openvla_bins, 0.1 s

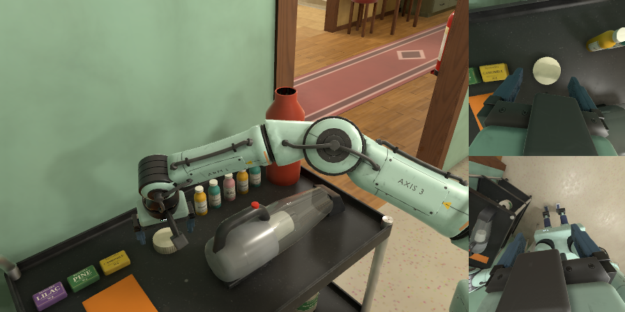R 587 -178 722, 3 83 55, 99 4 -12, 94. L -152 166 863, -8 58 81, 95 -20 23, 94. Camera 1516, -4 -83 -55

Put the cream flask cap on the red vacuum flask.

128 128 128 128 128 128 255 128 132 133 128 128 128 255
